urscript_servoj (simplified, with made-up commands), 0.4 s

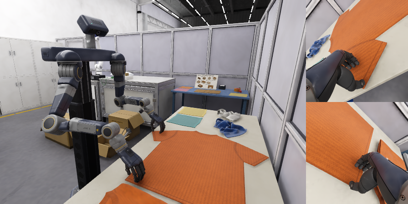R joints 64 36 -80 80 25 -52 16, 544 -282 821, 0 0 -100, 100 0 0, 46, tips 15 17 124, 21 77 125, 4 78 125, -12 78 122, -27 80 109. L joints -64 -18 53 105 5 -58 16, 425 207 820, 0 0 -100, -100 0 0, 47, tips 15 -15 124, 21 -77 125, 4 -78 125, -12 -78 122, -27 -81 109. Torso joints 652. Base. Camera 918 -828 1346, -44 86 -25, 89 46 1
right: servoj([1.1142, 0.6198, -1.3996, 1.3979, 0.4445, -0.9009, 0.2794])
right: rq_move(132)
right: set_thumb([0.015, 0.017, 0.124])
right: set_index([0.021, 0.077, 0.125])
right: set_middle([0.004, 0.078, 0.125])
right: set_ring([-0.012, 0.078, 0.122])
right: set_little([-0.027, 0.080, 0.109])
left: servoj([-1.1195, -0.3073, 0.9266, 1.8244, 0.0796, -1.0091, 0.2746])
left: rq_move(130)
left: set_thumb([0.015, -0.015, 0.124])
left: set_index([0.021, -0.077, 0.125])
left: set_middle([0.004, -0.078, 0.125])
left: set_ring([-0.012, -0.078, 0.122])
left: set_little([-0.027, -0.081, 0.109])
set_torso([0.652])
set_base([0.000, 0.000, 0.0000])

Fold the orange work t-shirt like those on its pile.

right: servoj([1.1135, 0.6152, -1.4007, 1.3885, 0.4419, -0.8916, 0.2767])
right: rq_move(133)
right: set_thumb([0.015, 0.016, 0.124])
left: servoj([-1.1164, -0.3117, 0.9174, 1.8181, 0.0768, -0.9981, 0.2820])
left: rq_move(131)
left: set_thumb([0.015, -0.016, 0.124])
set_base([0.000, 0.000, -0.0001])
